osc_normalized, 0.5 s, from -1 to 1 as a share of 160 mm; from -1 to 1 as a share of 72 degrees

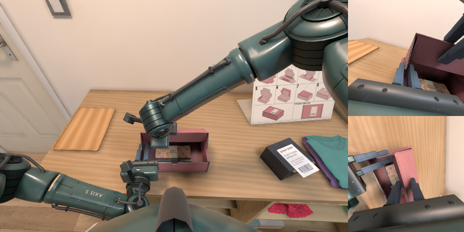R 463 36 162, 49 -2 -87, 87 -2 49, 26. L 449 108 101, 99 3 -11, 3 -100 4, 12. Base. Head 0 45. Camera 111 0 597, 71 0 -70, 0 -100 0

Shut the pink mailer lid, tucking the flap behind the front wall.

[0.000, -0.002, 0.001, -0.001, 0.003, -0.002, 0.58, -0.243, 0.104, 0.029, 0.000, 0.014, -0.027, 0.71, 0.000, 0.000, 0.000, 0.000, 0.000]
